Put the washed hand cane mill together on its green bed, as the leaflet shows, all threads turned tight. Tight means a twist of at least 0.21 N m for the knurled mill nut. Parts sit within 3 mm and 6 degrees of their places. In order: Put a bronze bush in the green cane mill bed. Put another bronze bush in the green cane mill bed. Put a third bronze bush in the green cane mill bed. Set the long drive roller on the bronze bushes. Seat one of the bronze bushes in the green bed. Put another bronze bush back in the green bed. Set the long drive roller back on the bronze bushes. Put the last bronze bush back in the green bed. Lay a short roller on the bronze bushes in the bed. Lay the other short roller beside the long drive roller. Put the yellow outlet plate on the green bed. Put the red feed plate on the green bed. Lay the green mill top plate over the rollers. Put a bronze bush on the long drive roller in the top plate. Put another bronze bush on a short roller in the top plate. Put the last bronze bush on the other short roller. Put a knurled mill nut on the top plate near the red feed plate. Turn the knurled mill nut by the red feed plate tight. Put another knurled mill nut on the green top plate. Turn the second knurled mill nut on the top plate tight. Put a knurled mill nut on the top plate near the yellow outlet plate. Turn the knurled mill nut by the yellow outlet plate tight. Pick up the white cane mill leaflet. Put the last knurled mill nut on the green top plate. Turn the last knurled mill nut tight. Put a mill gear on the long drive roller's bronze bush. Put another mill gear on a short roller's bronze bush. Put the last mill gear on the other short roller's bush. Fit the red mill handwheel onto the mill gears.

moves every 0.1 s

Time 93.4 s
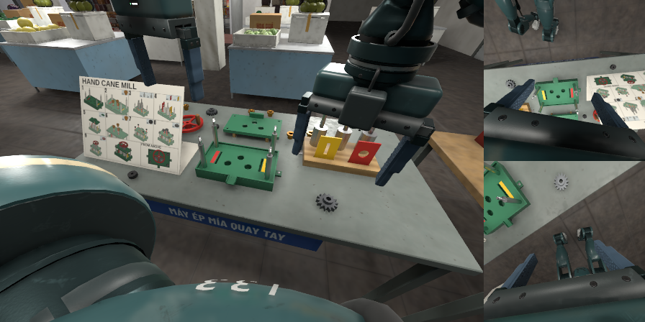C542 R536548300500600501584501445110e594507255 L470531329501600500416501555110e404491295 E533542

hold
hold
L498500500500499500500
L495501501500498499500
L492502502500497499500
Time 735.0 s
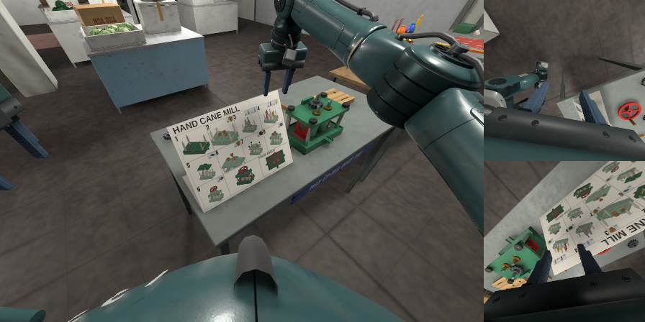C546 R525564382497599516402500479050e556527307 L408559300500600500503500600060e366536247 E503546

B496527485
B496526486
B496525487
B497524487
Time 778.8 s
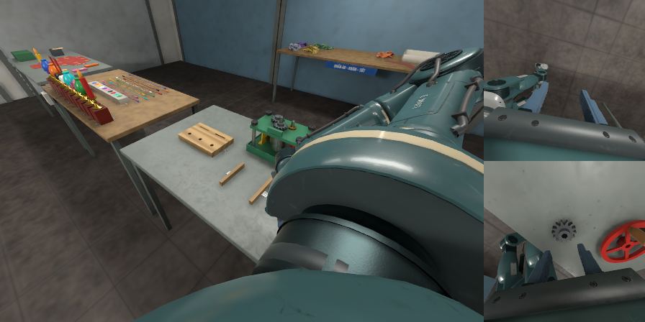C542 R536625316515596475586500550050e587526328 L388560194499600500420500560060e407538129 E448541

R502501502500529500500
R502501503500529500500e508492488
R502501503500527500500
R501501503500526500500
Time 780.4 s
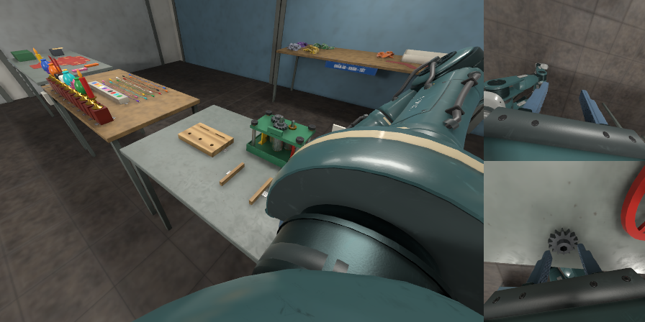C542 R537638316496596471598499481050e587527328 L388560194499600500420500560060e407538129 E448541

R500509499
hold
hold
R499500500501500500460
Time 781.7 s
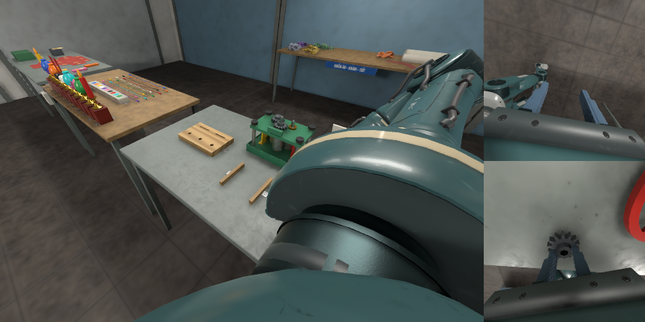C542 R537638316495596472598499480029e587528328 L388560194499600500420500560060e407538129 E448541

R503465518500515500500e517476473
R505454530500525500500
R507449537500530500500
R507449539500531500500
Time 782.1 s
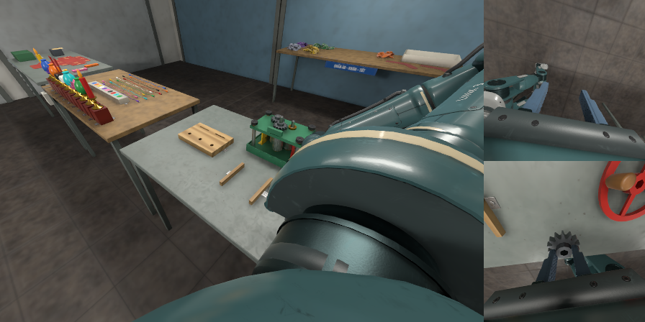C542 R539617329485596476583499445029e594516314 L388560194499600500420500560060e407538129 E448541

R507448540500532500500
R507449539500532500500
R508451543501532500500
R509456546501533500500
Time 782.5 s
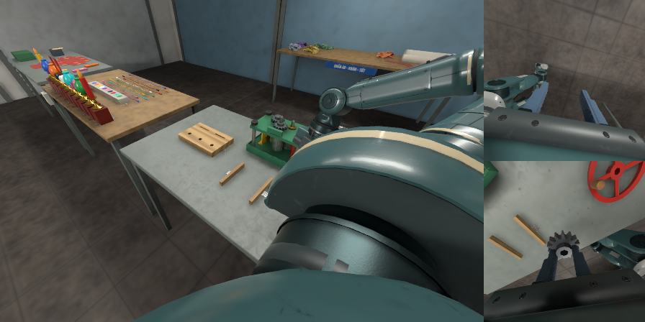C542 R543596347475596486548500412029e597509303 L388560194499600500420500560060e407538129 E448541

R511466552500534500500e499498501
R513475559500534500500
R513487563501532500500
R515496564501532500500
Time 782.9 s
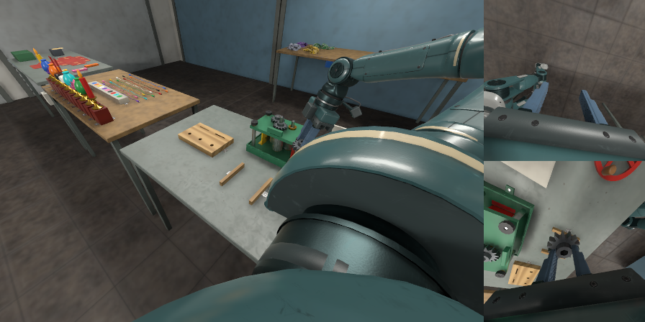C542 R548586373471596500499500400029e595509307 L388560194499600500420500560060e407538129 E448541

R515500565501532500500
R516501565501531499500
R517501566501531499500
R517501565501531499500
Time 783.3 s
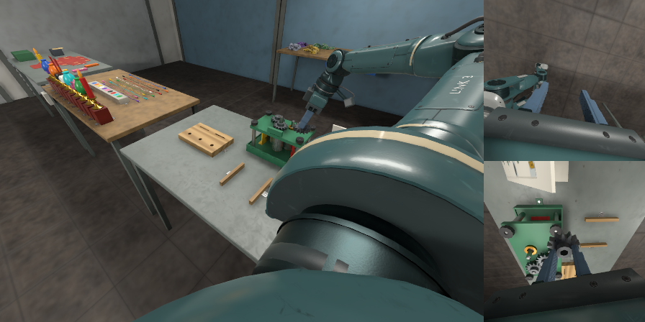C542 R555586401474596513453500412029e589515321 L388560194499600500420500560060e407538129 E448541

R516500564501530499500
R515501558501528499500
R511509538501519499500
R506514518501509499500
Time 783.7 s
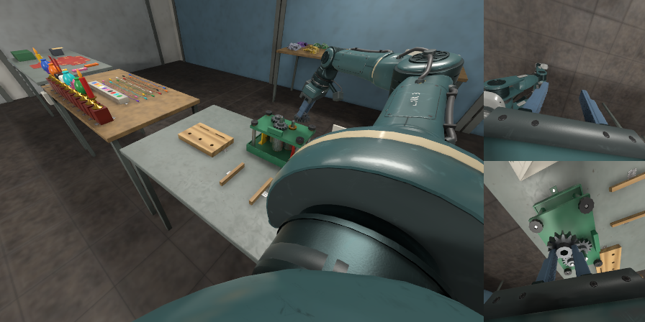C542 R560587420480596521427500432029e580528334 L388560194499600500420500560060e407538129 E448541

R502509505
hold
R500500500500500500500
hold
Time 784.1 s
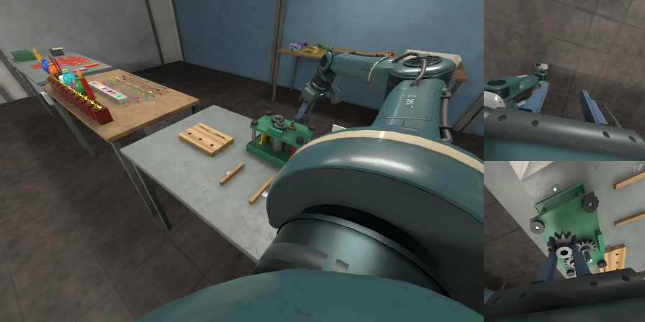C542 R561590422481596522425500434029e580530335 L388560194499600500420500560060e407538129 E448541

hold
R495499504500499500500
R490500510500498500500
R488501515501498500500
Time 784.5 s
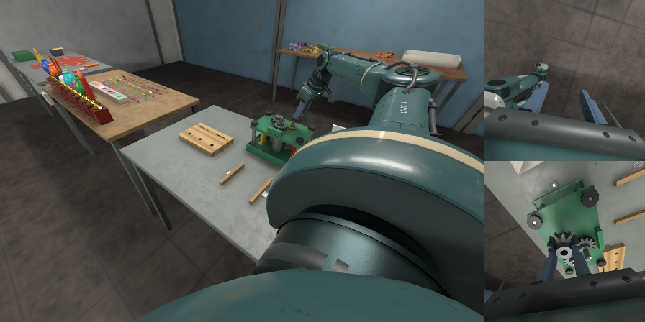C542 R558590425480596522426500432029e578535337 L388560194499600500420500560060e407538129 E448541

R487502516501498500500
R491504510
R495506504
R499503501
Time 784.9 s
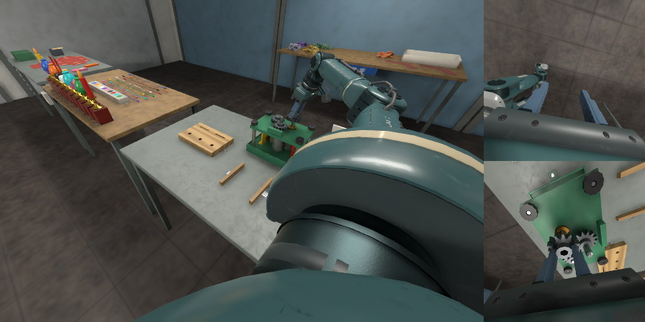C542 R555592428480596522427500432029e571546341 L388560194499600500420500560060e407538129 E448541

hold
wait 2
R500500500
R501503500
R501505499499500500500
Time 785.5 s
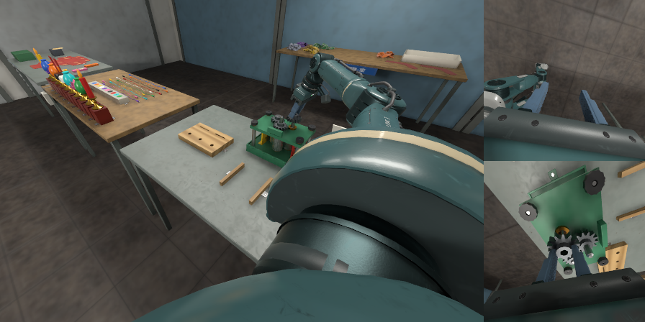C542 R555593428480595522427501432029e571546342 L388560194499600500420500560060e407538129 E448541

R500505499
R499504500
R500505500
R501505500
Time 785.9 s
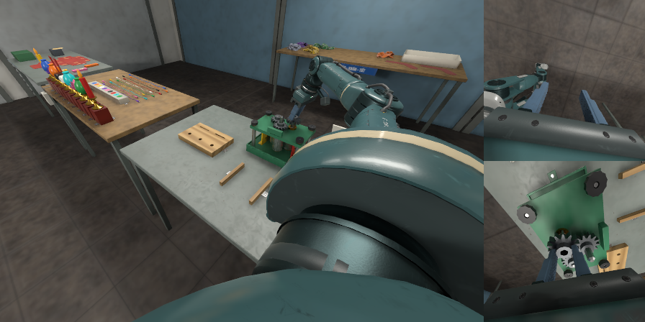C542 R555595428480596521427500431029e571547342 L388560194499600500420500560060e407538129 E448541

R500506500
R500505500
R500505500
R500504500
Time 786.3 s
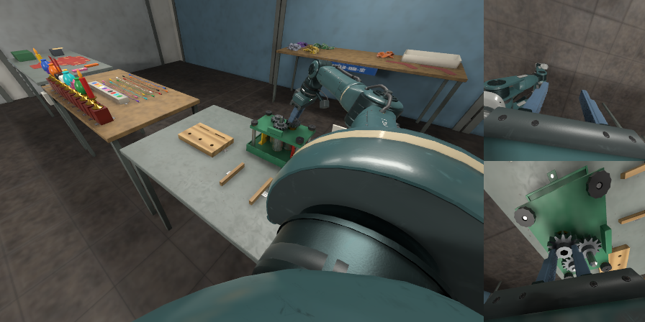C542 R555598428480596521427500431029e571548342 L388560194499600500420500560060e407538129 E448541

R500505500
R500505500
R500505500
hold
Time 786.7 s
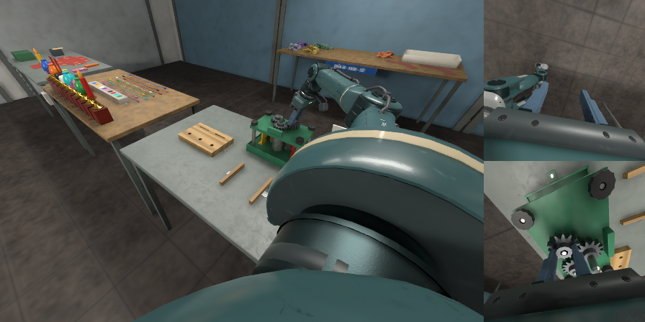C542 R555601428480596521427500431029e571549342 L388560194499600500420500560060e407538129 E448541

R500500500
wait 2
R500499500500500500507
hold
R500500500500500500510
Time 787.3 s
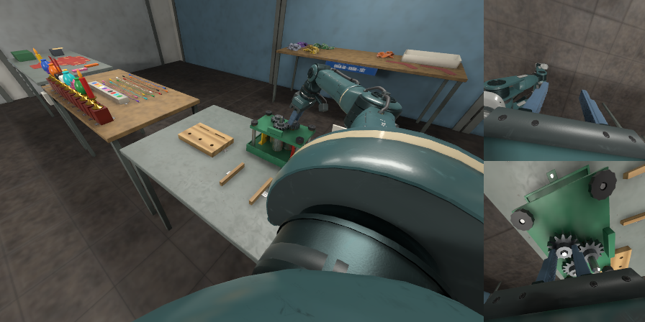C542 R555601428480596521427500431029e571549342 L388560194499600500420500560060e407538129 E448541

hold
hold
hold
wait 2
R500490500
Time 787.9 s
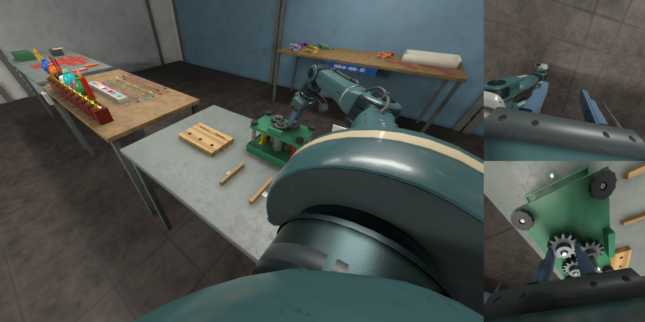C542 R555601428480596521427500431039e571549342 L388560194499600500420500560060e407538129 E448541

R500479499500499500506
R501468494500493500500
R502465487500486500513
R504470477500478500500
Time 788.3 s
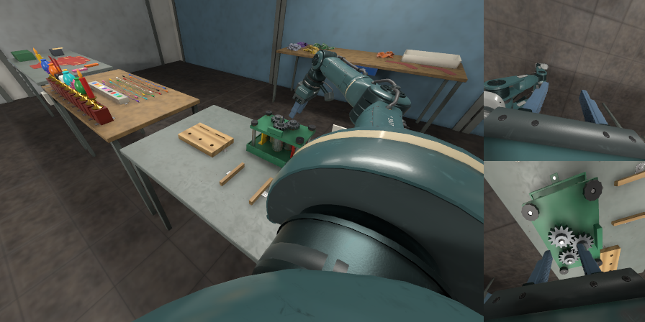C542 R555591427479596520432500426049e573544341 L388560194499600500420500560060e407538129 E448541

R505480469499471499505e521458484
R506489463499467498500
R507496461499467499500
R509500460499467499500
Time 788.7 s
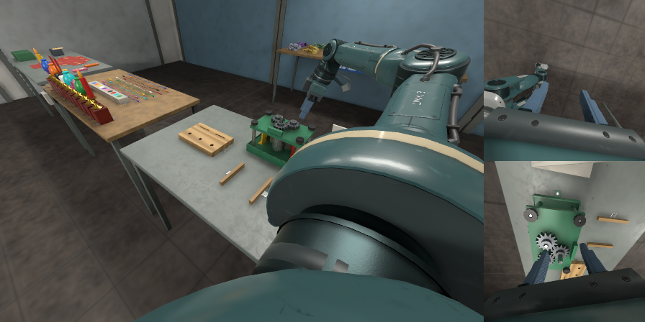C542 R558583413475596509470501405058e582526333 L388560194499600500420500560060e407538129 E448541

R509500460499467499500
R509500460499467499500
R509500459499466499500
R509501460500467499500
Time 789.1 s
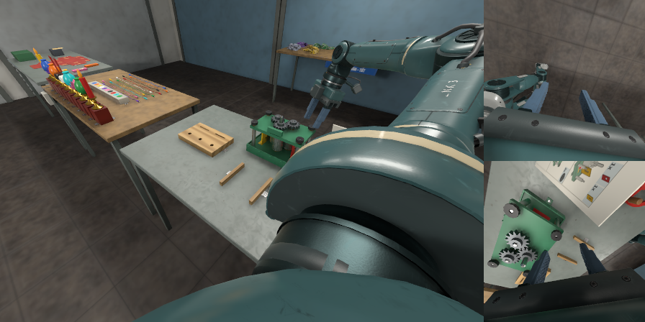C542 R562583394476597494525500403058e588518324 L388560194499600500420500560060e407538129 E448541

R509500461500467499500
R509500462500467499500
R509500462501467499500
R509500462501467499500
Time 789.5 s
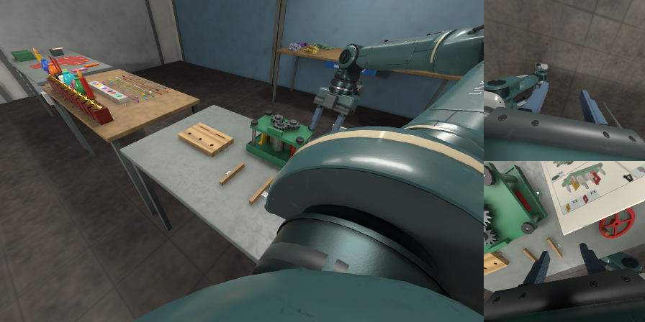C542 R565583379482597486563500423058e593513314 L388560194499600500420500560060e407538129 E448541

R509500462500467500500
R510501463500467500500
R510503465501467499500
R509507466502467499500
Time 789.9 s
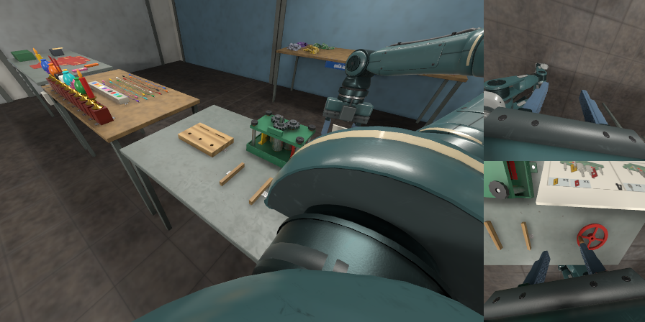C542 R570584361493598481595500468058e597509303 L388560194499600500420500560060e407538129 E448541

R508512468501467500500
R508518470501467501500
R507522473501467501500
R507525474501467500500
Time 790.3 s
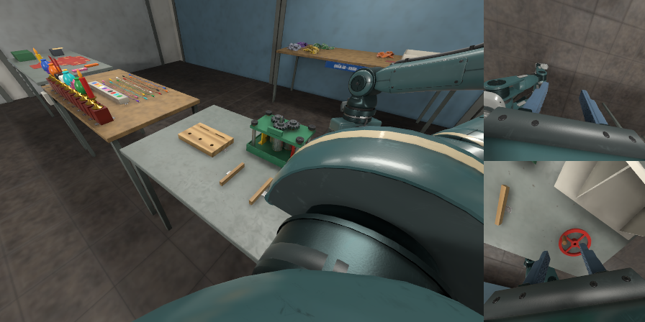C542 R574591348503598483598501518058e600509294 L388560194499600500420500560060e407538129 E448541

R507526475501468500500
R506526476501468501500
R506526476501468501500
R506527476501467501500
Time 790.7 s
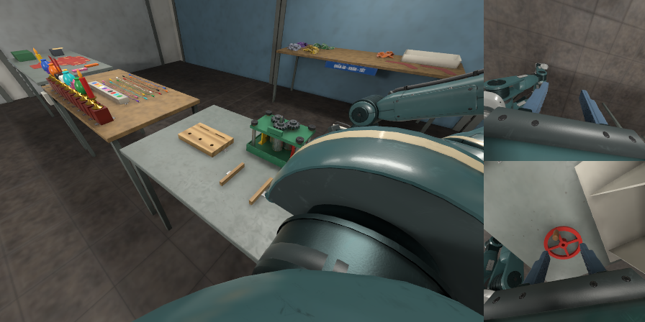C542 R576603337510599487578500562058e602510288 L388560194499600500420500560060e407538129 E448541

R506527476501467502500e504504486
R506527475501467502500e503504486
R506526475501468501500e498495495
R505525477501469501500e491483510
